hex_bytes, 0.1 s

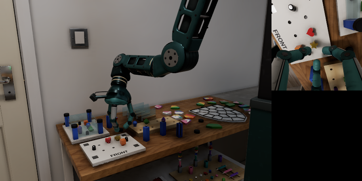R -72 309 765, -1 100 -1, 28 1 96, 30, tips 0 -24 152, 20 12 152, -20 12 152. Base. Camera 381, -1 22 98, 100 3 0

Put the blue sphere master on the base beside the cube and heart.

8028BD7F77F47F99D2CB4800800800800800800800800800800800800
